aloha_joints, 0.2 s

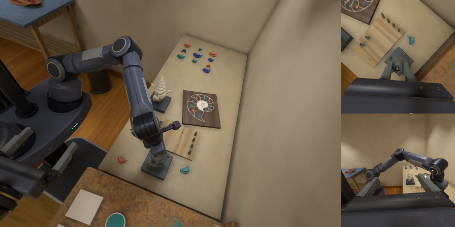R joints 45 22 45 94 49 90 74, 402 -122 440, -19 98 -7, 98 19 -2, 110. L joints 3 58 45 67 106 -86 90, 611 118 194, 19 27 -94, 69 -72 -7, 30. Torso joints 583. Base. Camera 712 -205 875, -17 58 -79, 88 45 14
[0.051, 1.018, 0.777, 1.177, 1.850, -1.507, 1.566, 0.28, 0.783, 0.380, 0.785, 1.647, 0.850, 1.567, 1.288, 1.00, 0.583, 0.000, 0.000, 0.000]

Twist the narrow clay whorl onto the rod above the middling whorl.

[0.051, 1.020, 0.775, 1.179, 1.850, -1.505, 1.568, 0.38, 0.784, 0.380, 0.785, 1.647, 0.851, 1.568, 1.289, 1.00, 0.583, 0.000, 0.000, 0.000]
